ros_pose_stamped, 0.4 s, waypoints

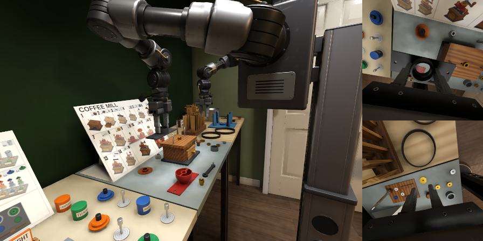R 510 -308 1032, 0 0 -100, -99 -11 0, 29. L 449 189 1056, 0 0 -100, 17 -99 0, 55. Base. Camera -33 698 1227, 58 -79 -19, -81 -59 -4
right_pose: {position: {x: 0.5098, y: -0.3084, z: 1.0324}, orientation: {x: 0.746, y: -0.666, z: 0.001, w: 0.002}}
right_gripper: {position: 0.0294}
left_pose: {position: {x: 0.4485, y: 0.1894, z: 1.0559}, orientation: {x: -0.997, y: -0.084, z: 0.001, w: 0.000}}
left_gripper: {position: 0.0547}
base: {forward: 0.0000, left: 0.0000, turn_left: 0.000}

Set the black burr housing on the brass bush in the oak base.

right_pose: {position: {x: 0.5104, y: -0.3096, z: 1.0319}, orientation: {x: 0.746, y: -0.666, z: 0.001, w: 0.001}}
left_pose: {position: {x: 0.4843, y: 0.0296, z: 1.0550}, orientation: {x: -0.996, y: -0.088, z: 0.000, w: 0.000}}
left_gripper: {position: 0.0450}
